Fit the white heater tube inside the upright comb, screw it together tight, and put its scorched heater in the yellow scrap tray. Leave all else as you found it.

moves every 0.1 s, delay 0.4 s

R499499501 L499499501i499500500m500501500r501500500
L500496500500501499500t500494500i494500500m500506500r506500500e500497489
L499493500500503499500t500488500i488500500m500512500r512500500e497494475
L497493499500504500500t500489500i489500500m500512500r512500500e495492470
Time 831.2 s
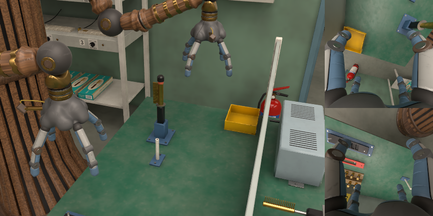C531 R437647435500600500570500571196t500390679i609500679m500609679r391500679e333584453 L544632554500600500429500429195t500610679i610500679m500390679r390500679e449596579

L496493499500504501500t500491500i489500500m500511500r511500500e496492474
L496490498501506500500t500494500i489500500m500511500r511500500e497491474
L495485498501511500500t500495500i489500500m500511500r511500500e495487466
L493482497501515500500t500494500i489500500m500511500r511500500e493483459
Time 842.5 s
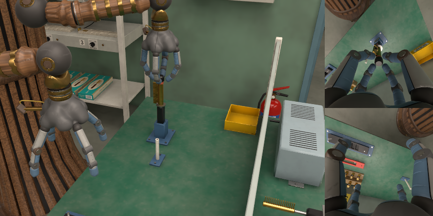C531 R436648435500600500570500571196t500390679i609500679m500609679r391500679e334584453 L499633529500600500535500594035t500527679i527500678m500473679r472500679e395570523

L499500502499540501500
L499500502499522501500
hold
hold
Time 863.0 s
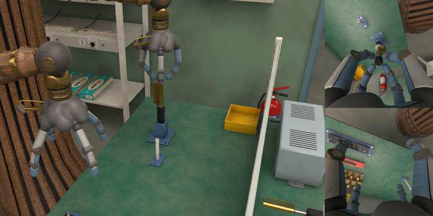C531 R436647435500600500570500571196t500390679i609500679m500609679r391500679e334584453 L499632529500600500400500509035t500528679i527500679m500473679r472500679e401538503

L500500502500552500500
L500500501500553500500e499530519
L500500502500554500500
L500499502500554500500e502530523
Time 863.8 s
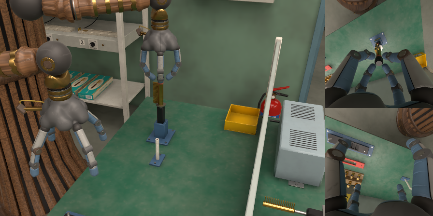C531 R436648435500600500570500571196t500390679i609500679m500609679r391500679e334584452 L499632529501600501510499600035t500528679i527500679m500473679r472500679e395564518

L500500502500547500500
L500500501500535500500e508516519
L500500502499516500500
hold
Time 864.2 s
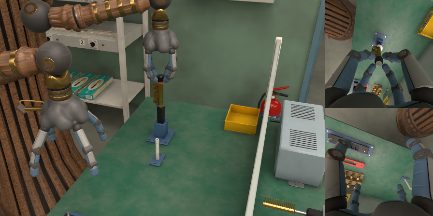C531 R436648435500600500570500571196t500390679i609500679m500609679r391500679e334584453 L499632528500600500579500561035t500528679i527500679m500473679r472500679e396578530

hold
hold
L500499501500500500500
Lt500497500i498500500m500502500r503500500
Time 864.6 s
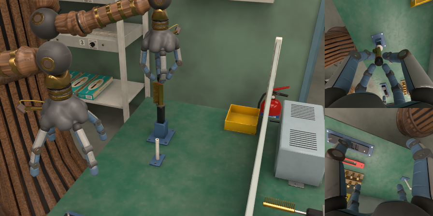C531 R436647435500600500570500571196t500390679i609500679m500609679r391500679e334584452 L499632529500600500599500515035t500528679i527500679m500473679r472500679e398585539

L500500502500499500500t500495500i496500500m500504500r505500500
L500500502500498500500i495500500m500505500r505500500
L500500501500497500500t500495500i495500500m500505500r506500500
L499500501500495500500t500495500i495500500m500505500r506500500
L499500502500493500500t500495500i495500500m500505500r506500500
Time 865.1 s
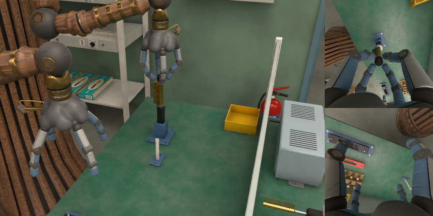C531 R436647435500600500570500571196t500390679i609500679m500609679r391500679e334584452 L499632529500600500599500515034t500527679i527500679m500473679r473500679e398585538

L500500502500489500500t500499500i499500500m499501500r502500499
L500500502500477500500t500493496i489500494m499511494r512500493e499486484
L500500501499465500500t500486491i479500487m499521487r522500486
L500500501500455500500t500481488i473500482m499528482r528501482e497473471
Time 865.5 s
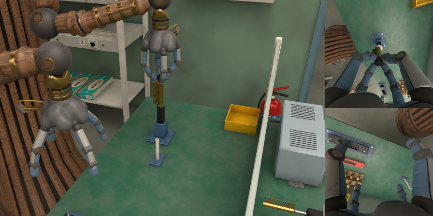C531 R436647435500600500570500571196t500390679i609500679m500609679r391500679e334584452 L499632529500600500598500520023t500521679i522500679m501478679r479500680e398585538

L500499501500449500500i474499484
L499498501500446500500t500483490e499466469
L500498502501446500500m498526484
L500498501501446500500e503466474
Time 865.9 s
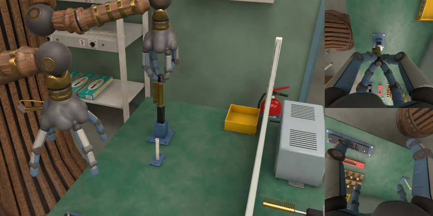C531 R436647435500600500570500571196t500390679i609500679m500609679r391500679e334584453 L499632529500600500586500551020t500519679i520500678m501480679r481500679e397580532

L500498501500446500500
L500498501500446500500e506467477
L500498502501446500500
L500498501501447500500e508468482
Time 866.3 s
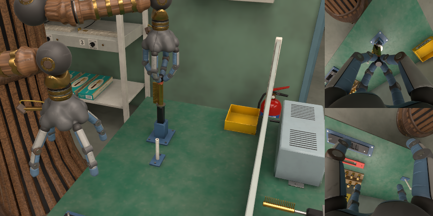C531 R436647435500600500570500571196t500390679i609500679m500609679r391500679e334584453 L499633529500600499534501594019t500519678i520500678m501480678r481499678e396566519

L500498501500448500500
L500498501500449500500i475498485r526503484
L499498502500449500500e511472487
L500498502500449500500
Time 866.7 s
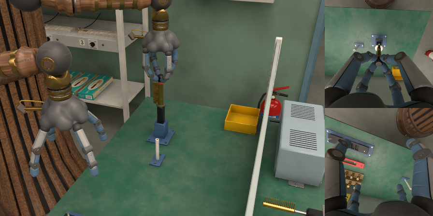C531 R436648435500600500570500571196t500390679i609500679m500609679r391500679e334584452 L499633529500600500445500584019t500519678i520500678m501480678r481499678e397552510

L500498502500449500500
L500498501500449500500e512473491
L500498501500448500500
L500498502500449500500
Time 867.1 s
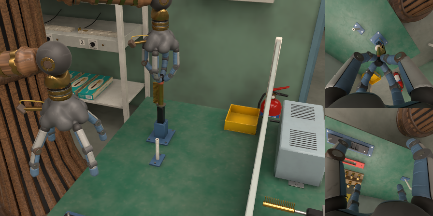C531 R436648435500600500570500571196t500390679i609500679m500609679r391500679e333584453 L499632529500600500402500521019t500519678i520500678m501480678r481500678e401539503

L500499502500450500500i475497484m497526483e513479495
L500499502500452500500
L500498501500456500500e512480496
L499498501500466500500
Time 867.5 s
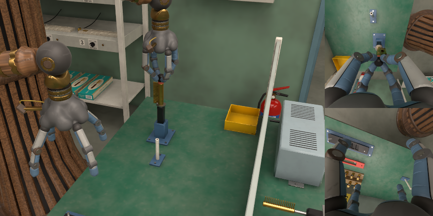C531 R436647435500600500570500571196t500390679i609500679m500609679r391500679e333584453 L499632529500600500416500446019t500519678i520500678m501480678r481500678e405527499

L500498501500483500500
hold
hold
L499499502t500486492i480498488m499521487r521502487
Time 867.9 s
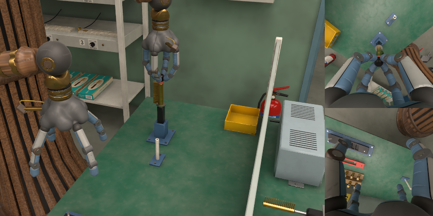C531 R436648435500600500570500571196t500390679i609500679m500609679r391500679e333584453 L499632529500600500472500404019t500519678i519500678m500480678r481500678e410518497

L499499502500502500500t500495497i492499496m500509496r508501496
L500498502500506500500t500501500i501500500m500499500r499500500
L500498502500512500500t500501500i501500500
L500499502500525500500t500501500i501500500m500499500r499500500
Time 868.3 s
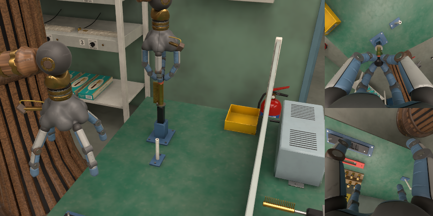C531 R436647435500600500570500571196t500390679i609500679m500609679r391500679e333584452 L499632528500600500487500401019t500519678i519500678m500480678r481500678e411517497

L500499501499538500500t500502499i502500499m500499499r499500499e494515503
L500499502499546500500t500504499i505500499m500496499r495500499
L500499502500550500500t500506500i506501500m500494499r494499499e492522505
L500500502500551500500t500504501i504501501m500496501r495499500
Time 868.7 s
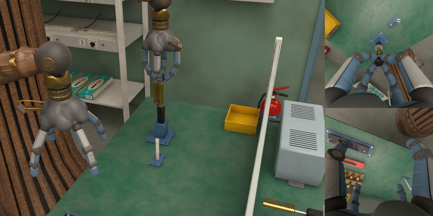C531 R436648435500600500570500571196t500390679i609500679m500609679r391500679e333584453 L499632529500600500477500403023t500521678i521500678m500478679r479500679e410518497

L500500502500551500500
L499500502500551500500i500500501e491524508
L500500501499551500500
L500500501499551500500
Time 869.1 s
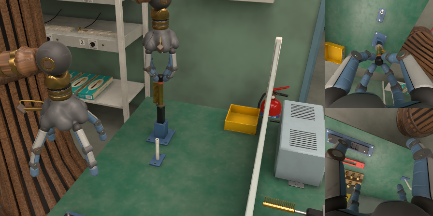C531 R436647435500600500570500571196t500390679i609500679m500609679r391500679e333584453 L499632529500600500429500429028t500524678i524499677m500476678r476501678e406526499

L500500502500551500500e494528512
L500500502500551500500
L500500502500551500500e496527514
L500500502500551500500
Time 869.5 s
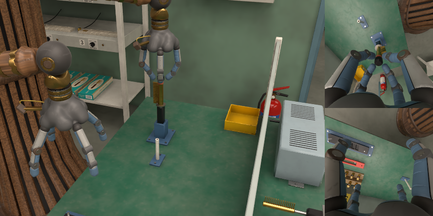C531 R436647435500600500570500571196t500390679i609500679m500609679r391500679e334584453 L499632529500600500400500499034t500527679i527500679m500473679r473500678e401537503

L500500501500552500500e498529517
L499500501500554501500
L500500501499554501500e500531521
L500500502499553500500
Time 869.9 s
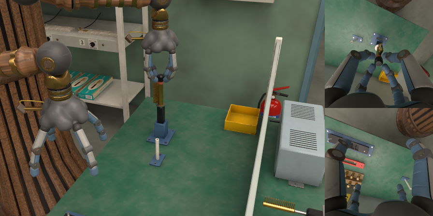C531 R436647435500600500570500571196t500390679i609500679m500609679r391500679e334584453 L499632529500600500435500576034t500527679i527500679m500473679r473500678e397549508

L500500502499553500500e502531524
L500500502500554500500
L500500502500554500500e506530527
L500500502499551500500
